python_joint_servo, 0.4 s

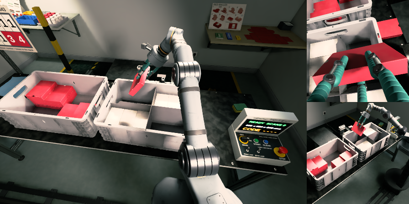R joints -27 11 54 37 5 97 41, 668 371 347, -1 58 -81, 85 43 30, 45. Torso joints 739. Base. Head 10 49. Camera 17 181 871, 65 12 -75, 17 -98 0
arm.servo_j([-0.464, 0.196, 0.948, 0.637, 0.092, 1.693, 0.718])
arm.gripper.move(0.045)
torso.move(0.739)
base.move(0.000, 0.000, 0.000)
head.move(0.175, 0.848)

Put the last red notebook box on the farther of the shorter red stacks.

arm.servo_j([-0.466, 0.199, 0.945, 0.642, 0.093, 1.691, 0.717])
arm.gripper.move(0.013)
base.move(-0.005, 0.102, 0.000)
